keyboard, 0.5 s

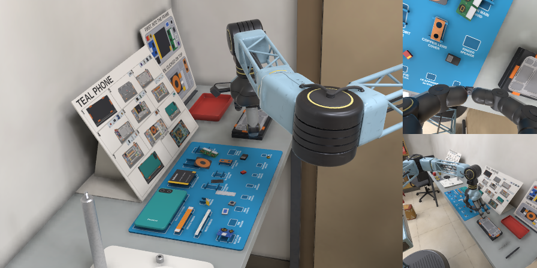R 94 689 1326, 5 99 9, 0 -9 100, 5, tips 0 -15 158, 30 121 160, 0 13 160, -30 119 162. Camera 759, -3 46 89, 100 7 0

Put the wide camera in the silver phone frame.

> d17 f3 w114 i1 e9 l2 x2
